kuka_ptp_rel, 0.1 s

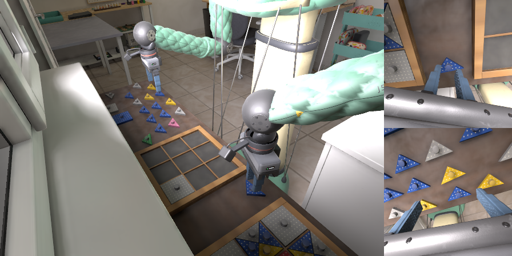R joints -13 9 -17 129 5 -114 20, 429 -151 73, 0 0 -100, 0 -100 0, 110. L joints -16 80 -33 127 48 -60 36, 366 471 43, 1 0 -100, -24 -97 0, 28. Torso joints 853. Base. Camera 636 751 502, -30 -74 -60, -90 42 -7

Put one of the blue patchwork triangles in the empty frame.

L: PTP_REL {A1 0.07, A2 -0.32, A3 -0.08, A4 -0.18, A5 -0.17, A6 -0.11, A7 -0.11}
